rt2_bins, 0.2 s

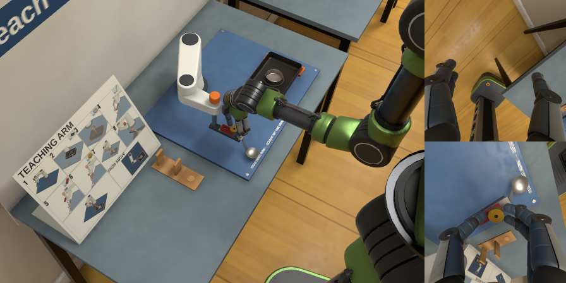R 467 -351 899, 0 0 -100, -78 63 0, 30, tips 0 -24 145, 12 23 147, -12 23 146. L 551 403 958, 14 -3 -99, 51 -85 10, 126, tips 0 75 145, 12 -74 147, -12 -74 147. Base. Camera 248 507 2092, 18 -54 -82, -94 -33 1

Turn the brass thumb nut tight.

0 127 128 128 128 128 119 213 128 132 128 128 123 128 128 125 128 128 128 128 128 128 128 0 128 128 128 128 128 128 128 128 128 128 128 128
